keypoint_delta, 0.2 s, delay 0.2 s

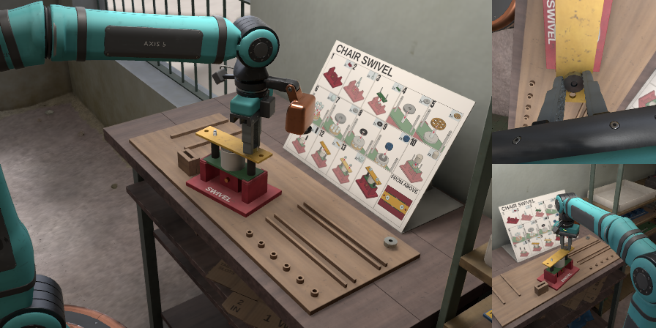R 15 607 1082, 0 100 0, 42 0 91, 24. Camera 757, 0 52 86, 100 0 0

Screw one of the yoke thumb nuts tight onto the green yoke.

R500500499496500515504500486
